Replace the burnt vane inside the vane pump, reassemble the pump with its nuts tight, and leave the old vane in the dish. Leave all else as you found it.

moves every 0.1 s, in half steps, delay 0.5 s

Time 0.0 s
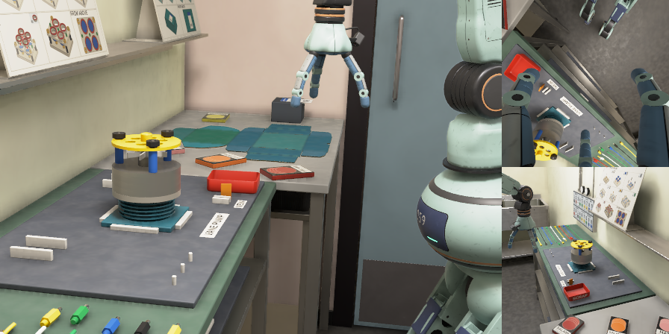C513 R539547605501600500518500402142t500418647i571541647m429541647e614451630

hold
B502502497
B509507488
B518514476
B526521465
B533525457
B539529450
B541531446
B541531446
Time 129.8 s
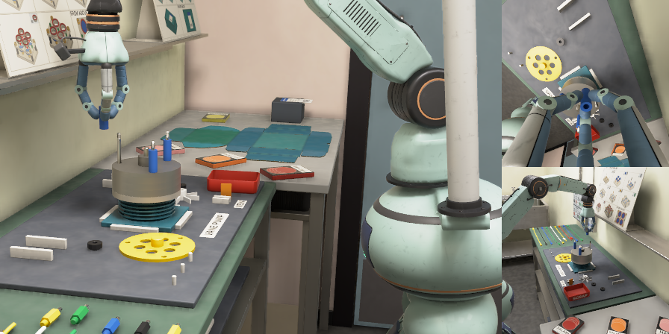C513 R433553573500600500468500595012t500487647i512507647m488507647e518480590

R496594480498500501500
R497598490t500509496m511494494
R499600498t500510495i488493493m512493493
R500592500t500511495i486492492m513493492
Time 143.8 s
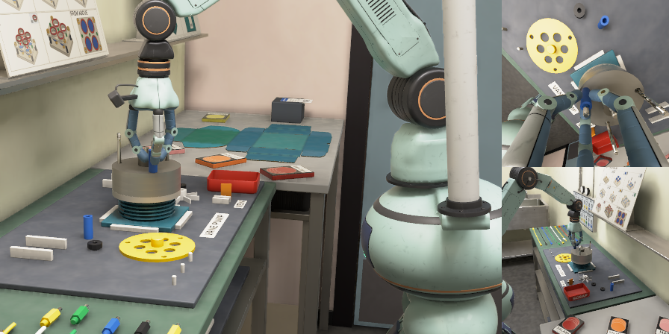C513 R456572575500600500467500594014t500486648i513508648m487508647e531469591

R500430500
R502432499
R506440494
R523460480
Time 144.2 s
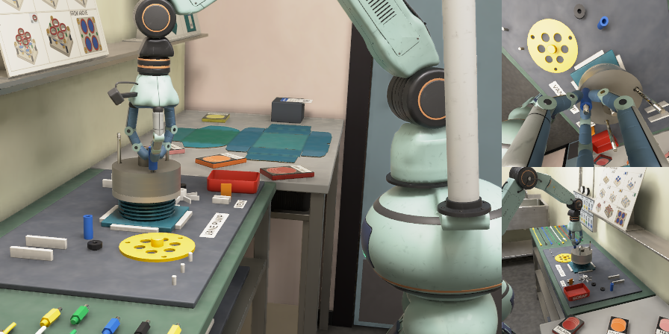C513 R456570575500600500467500594012t500487647i512507647m488507646e531468591

R543476465
R562492450
R569502446
R562512450
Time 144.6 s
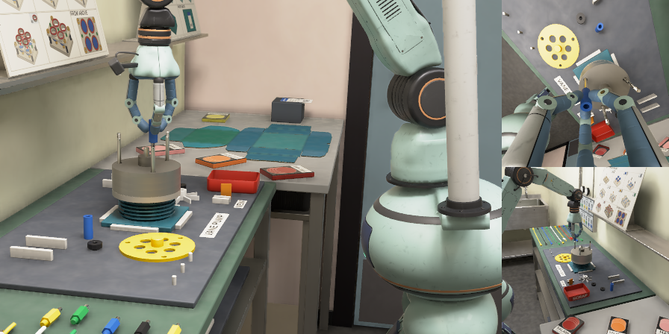C513 R457557575500600500467500594012t500488647i512507647m488507646e536465592

R553522457t500510495i487493493m510494494
R543538465t500509496i489494494m509494495
R537552471497500499500
R531570477
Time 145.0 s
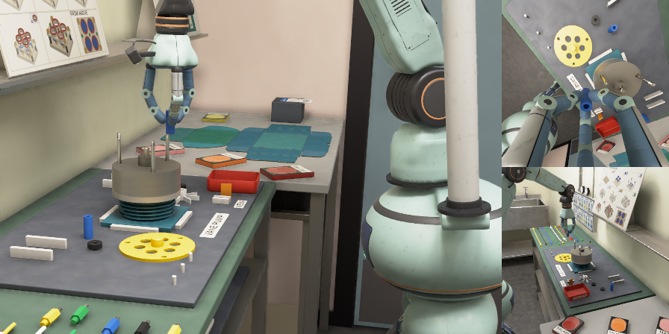C513 R467552567499600501467499594012t500488647i512507647m488507646e544461591

R524584482t500508496
R515592487
R508598493t500510496i487492493m511493494
R504600499t500511495i485492492m513493493
